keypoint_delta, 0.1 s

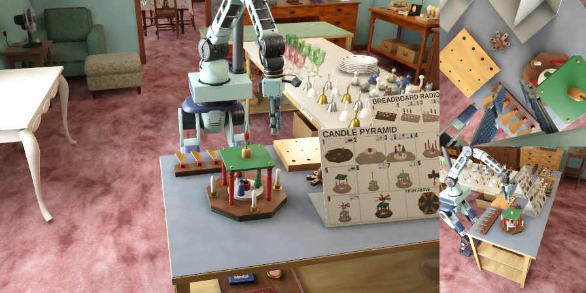R 185 584 1306, 8 100 -1, -30 1 -95, 40. Base. Camera 794, -1 45 89, 100 2 0

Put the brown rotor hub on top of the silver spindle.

R547519500512500493501500497 B500500500
